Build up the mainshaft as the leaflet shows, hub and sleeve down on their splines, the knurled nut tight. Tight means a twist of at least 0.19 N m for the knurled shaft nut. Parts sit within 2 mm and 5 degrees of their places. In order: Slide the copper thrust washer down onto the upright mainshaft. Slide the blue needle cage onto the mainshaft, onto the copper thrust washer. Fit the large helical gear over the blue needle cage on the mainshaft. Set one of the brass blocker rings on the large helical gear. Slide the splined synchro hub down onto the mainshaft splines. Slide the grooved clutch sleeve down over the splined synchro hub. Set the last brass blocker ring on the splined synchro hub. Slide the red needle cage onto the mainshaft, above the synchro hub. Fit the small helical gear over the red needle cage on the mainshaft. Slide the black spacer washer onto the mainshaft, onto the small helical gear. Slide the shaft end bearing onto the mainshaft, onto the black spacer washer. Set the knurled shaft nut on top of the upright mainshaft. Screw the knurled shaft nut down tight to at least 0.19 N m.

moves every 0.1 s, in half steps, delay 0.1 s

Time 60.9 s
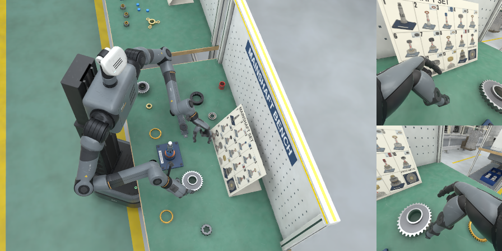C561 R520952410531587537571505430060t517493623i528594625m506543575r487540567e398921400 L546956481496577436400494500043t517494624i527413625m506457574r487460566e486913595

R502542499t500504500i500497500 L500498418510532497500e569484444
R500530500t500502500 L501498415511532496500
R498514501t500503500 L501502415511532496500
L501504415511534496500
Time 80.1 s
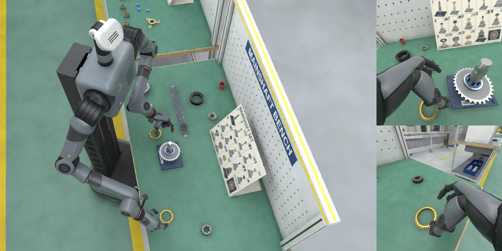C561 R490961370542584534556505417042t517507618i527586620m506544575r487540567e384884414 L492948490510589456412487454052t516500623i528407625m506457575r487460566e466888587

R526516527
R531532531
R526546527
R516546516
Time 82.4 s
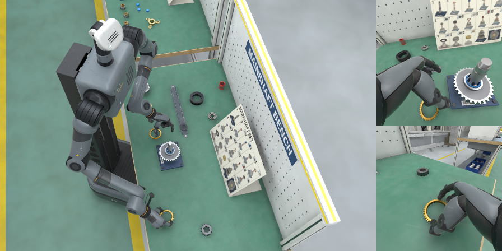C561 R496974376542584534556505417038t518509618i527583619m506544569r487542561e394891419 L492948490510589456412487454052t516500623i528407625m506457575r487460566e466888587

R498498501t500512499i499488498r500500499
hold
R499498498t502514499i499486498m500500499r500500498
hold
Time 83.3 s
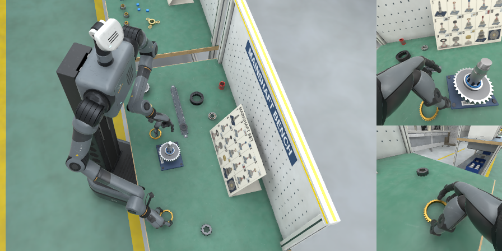C561 R496973376542584534556505417038t517510618i527583619m506545566r487542559e394891420 L492948490510589456412487454052t516500623i528407625m506457575r487460566e466888587

R500486500t503521496i498480496m500500499r500501498
R500482500
R499478498
R500470500
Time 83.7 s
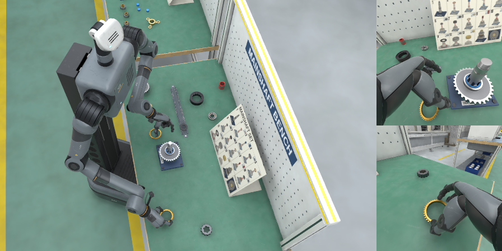C561 R496971376542584534556505417037t517510618i527583619m506545565r486543557e392891420 L492948490510589456412487454052t516500623i528407625m506457575r487460566e466888587

R500468500
R500470500i498478495m500500499
R500478500
R500490500
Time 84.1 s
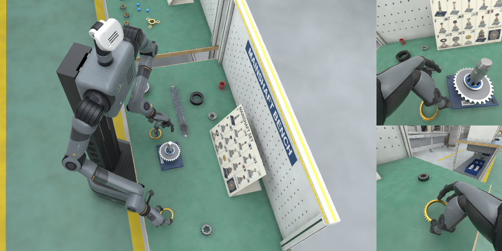C561 R496964376542584534556505417037t517511619i527584620m506545565r486543557e389889420 L492948490510589456412487454052t516500623i528407625m506457575r487460566e466888587

hold
hold
R501492513500496500500
R502484529500494500500t504520495
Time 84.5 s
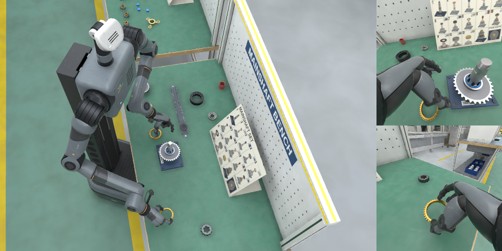C561 R496963376542584534556505417037t517511619i527584620m506545564r486543557e389889420 L492948490510589456412487454052t516500623i528407625m506457575r487460566e466888587

R502476545500490500500
R505466559500484500500e475484491
R506460570501476502500
R505458575503472501500
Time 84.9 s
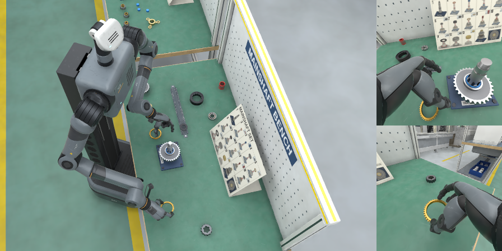C561 R497958385539584537563505422036t518512619i527584620m506545564r486543557e385887420 L492948490510589456412487454052t516500623i528407625m506457575r487460566e466888587

R506458577502470499500
R507458579502468499500
R508458578501466502500
R508458578501464502500
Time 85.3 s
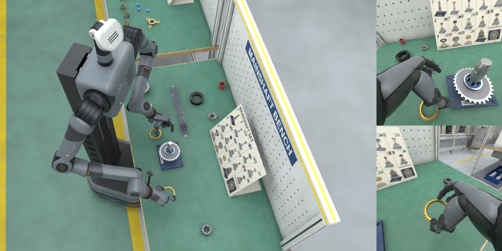C561 R498949403530584545578506438036t518512620i527585620m506545564r486543557e380881413 L492948490510589456412487454052t516500623i528407625m506457575r487460566e466888587

R507458576503464501500
R507458576503464501500
R507456576501466502500
R509454579501466502500
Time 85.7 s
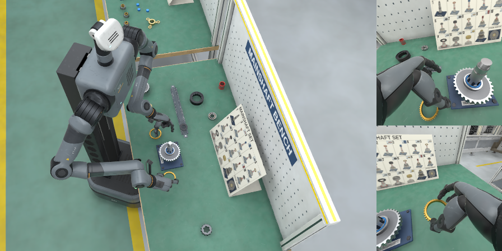C561 R498940420516584552592507461035t518513620i527585620m506545564r486543557e382875403 L492948490510589456412487454052t516500623i528407625m506457575r487460566e466888587

R509456579503468501500
R508458578502472499500
R506462570500478500500
R505466559501484502500
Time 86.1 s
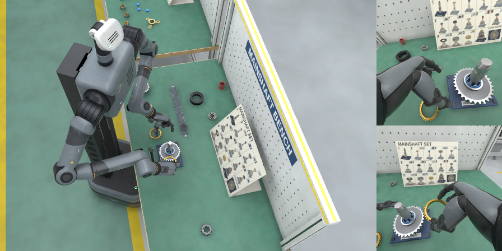C561 R500931437503584554598508483035t518513620i527585620m506545564r486543557e388873397 L492948490510589456412487454052t516500623i528407625m506457575r487460566e466888587

R505474543503490501500
R504484528502494499500
R501492515
R500496504500498500500
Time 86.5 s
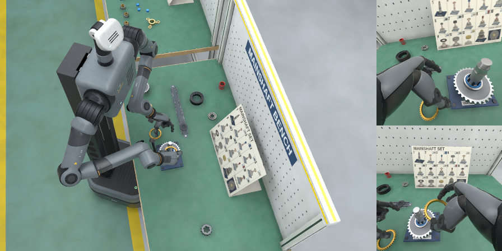C561 R500925447497584555599508492035t518514620i527585620m506545564r486543557e392874396 L492948490510589456412487454052t516500623i528407625m506457575r487460566e466888587

hold
hold
R500500500
hold
hold
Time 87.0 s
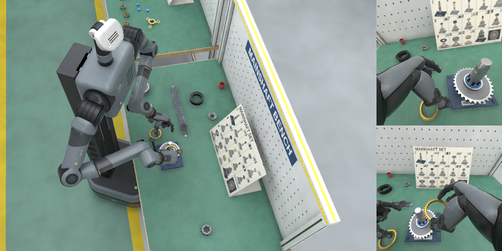C561 R500925448497584555599508493035t518514620i527585620m506545564r486543557e392874396 L492948490510589456412487454052t516500623i528407625m506457575r487460566e466888587

R498500517
R497500536
R496498548498500501500
R498498554496500500500
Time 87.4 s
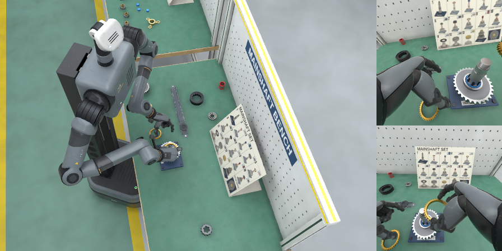C561 R500925453497584555599509493035t518514620i527585620m506545564r486543557e392877398 L492948490510589456412487454052t516500623i528407625m506457575r487460566e466888587

R497502549497500499500
R498508538
R497518524
R498530513
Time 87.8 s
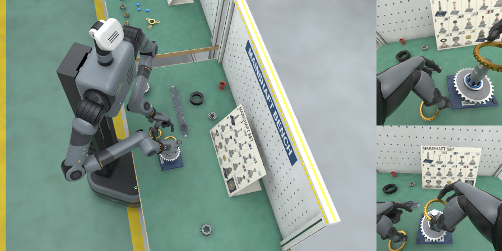C561 R499927463497585553599508493035t518514620i527585620m506545564r486543557e393882405 L492948490510589456412487454052t516500623i528407625m506457575r487460566e466888587

R498542505
R499552503
R500558500
R500560500
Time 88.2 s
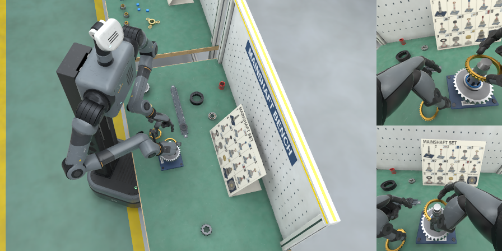C561 R499937464497585553599508493035t518514620i527586620m506545564r486543557e392884408 L492948490510589456412487454052t516500623i528407625m506457575r487460566e466888587

R500558500
R500556500
R500546500
R500532500
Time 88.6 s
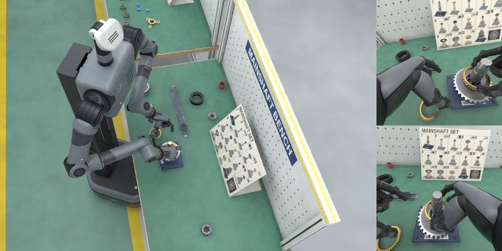C561 R499950464497584553599509493035t518514620i527586620m506545564r486543557e394887411 L492948490510589456412487454052t516500623i528407625m506457575r487460566e466888587

R499524498
R500518500
R500518500
R500516500
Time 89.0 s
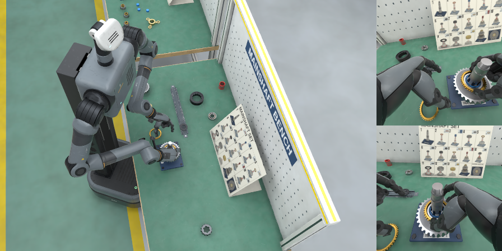C561 R499955464497584553599508493035t518514620i527585620m506545564r486543557e395888412 L492948490510589456412487454052t516500623i528407625m506457575r487460566e466888587

hold
R500502500
Rt503517493i497475494
hold
Rt503513496i498481497
Rt501505499i499493499
Rt500499501i500500501
Rt500500501i500501502
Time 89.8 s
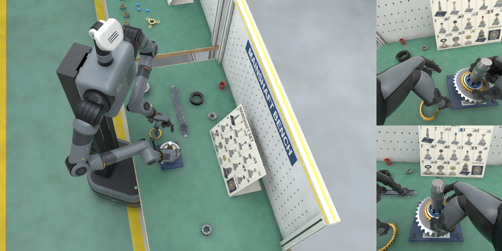C561 R499956463497584553599508493035t519514620i527586620m506545564r486543557e395888413 L492948490510589456412487454052t516500623i528407625m506457575r487460566e466888587

Rt500498503i500503504
Rt500497502i500504504
Rt499492502i500507503m500500502r500499501
Rt498486502i501508502m500499505r500499505
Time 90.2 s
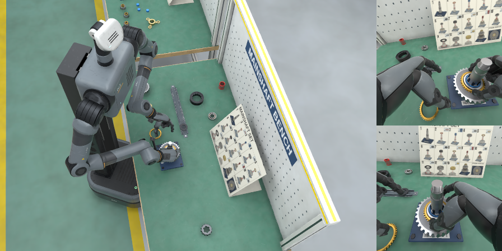C561 R499956463497584553599508493038t519513622i527589624m506545564r486543557e395888412 L492948490510589456412487454052t516500623i528407625m506457575r487460566e466888587

Rt497484500i500504500m500500506r500499505
Rm500500506r500499505
R500498500t500498500m500500506r500499505
R499488498t500501500r500499504
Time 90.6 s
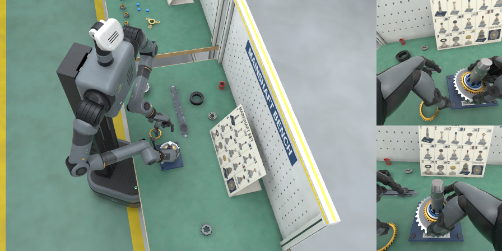C561 R499957464497584553599508493057t517496623i528595625m506544570r487541562e395888413 L492948490510589456412487454052t516500623i528407625m506457575r487460566e466888587

R500476496
R501466490m500500501r500500501
R500464484r500500501
R501470468
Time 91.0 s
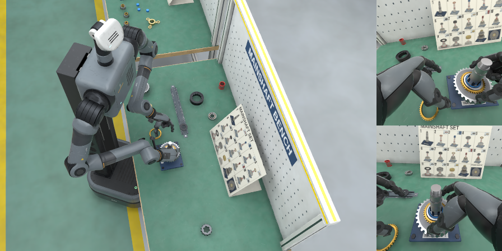C561 R499952462497585553599508492055t517497624i528595625m506544574r487540566e394887411 L492948490510589456412487454052t516500623i528407625m506457575r487460566e466888587

R503476455
R504486457
R502494470
R500498484
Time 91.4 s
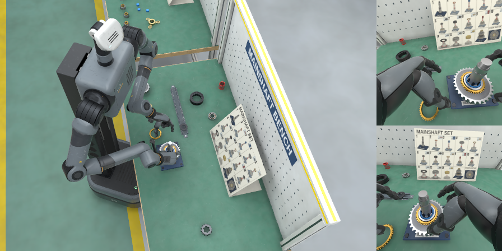C561 R499947454497585553599508493056t517497624i528595625m506544575r487540567e394882404 L492948490510589456412487454052t516500623i528407625m506457575r487460566e466888587

R500500496
R500500500
hold
R501498497 L503498501
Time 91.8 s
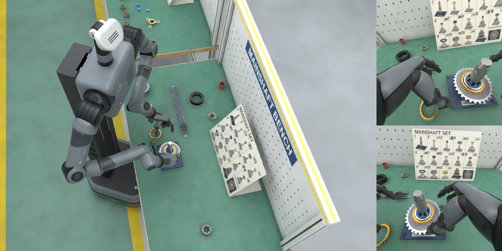C561 R499946452497585553599508493056t517497624i528595625m506544575r487540567e394881402 L492948490510589456412487454052t516500623i528407625m506457575r487460566e466888587

R502492483500504500500 L515490506499498498500
R504482466502512499500 L527482512499496498500
R506470444502520499500 L546470522498494496500
R509462429504528498500 L561460528495490496500e521476525
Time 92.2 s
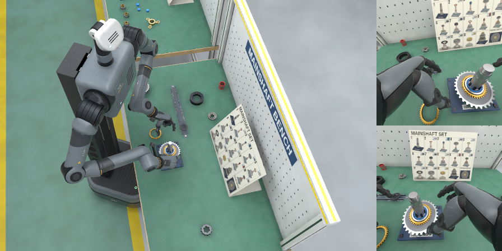C561 R500944448499584554599508488056t517497624i528595625m506544575r487540567e393880402 L495946492511589456413487452052t516500623i528407625m506457575r487460566e467887589

R510460426503532496500 L568454533494484494500e521474525
R509464429503534496500 L574452535495482491500e515476524
R507466434504536495500 L574452535494482489500e513480523
R507466437504536495500 L574452535492480490500e512480518
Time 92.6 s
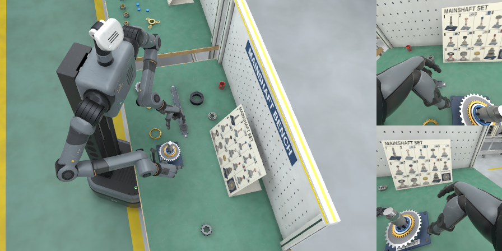C561 R503936433514583554594507466056t517497624i528595625m506544575r487540567e386878404 L510936499520587454418489444052t516500623i528407625m506457575r487460566e471882594

R506468440504536498500 L573452533492478490500e513482516
R508468443504534498500 L573452533492478489500e511484512
R508470443503536496500 L574452535492480489500e511484512
R508470443503536496500 L574452535492480490500e514484508
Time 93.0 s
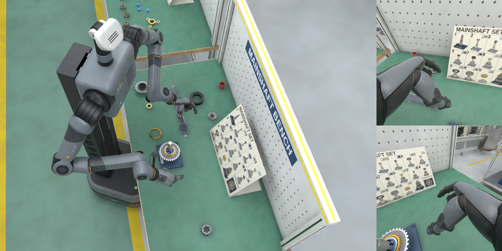C561 R505928419530581551582506443056t517497624i528595625m506544575r487540567e381881411 L527925506534582453427491432052t516500623i528407625m506457575r487460566e473877598

R507470446503534496500 L574452535495480491500e517484507
R509468445503534496500 L573452533495482491500e516484505
R509468442504536495500 L569456530495484491500e516484505
R508466441505536497500 L563460527496488493500
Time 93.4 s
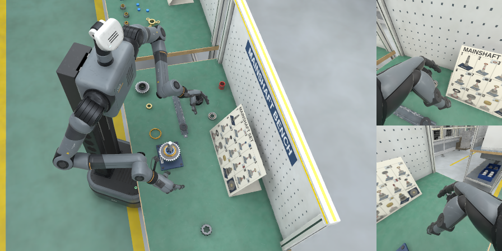C561 R507921406545578543564505423056t517497624i528595625m506544575r487540567e381885420 L543914514545577455437492423052t516500623i528407625m506457575r487460566e477873600

R509466438504536498500 L548468521498492496500
R510464435503534496500 L531480515499496498500
R512462430503532496500e537518500 L515490507499498498500
R512462430504528498500e537514489
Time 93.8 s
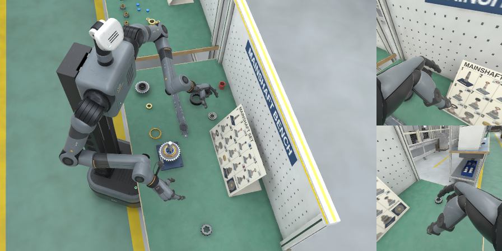C561 R510914392557576531541507409056t517497624i528595625m506544575r487540567e387890426 L554907519551574456442492419052t516500623i528407625m506457575r487460566e479871601

R509468445502522499500e533510489
R505478463500514500500
R504490482
hold
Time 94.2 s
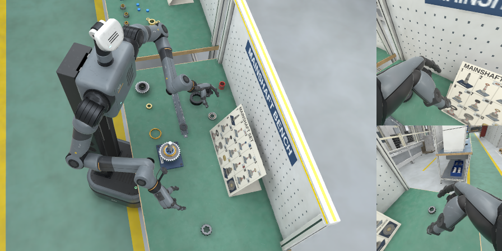C561 R512907379563575523525508404056t517497624i528595625m506544575r487540567e393892424 L555907519551574456442492419052t516500623i528407625m506457575r487460566e480871601

R500498500
hold
R500500500
R500510500e499510503 L500508500e502508499
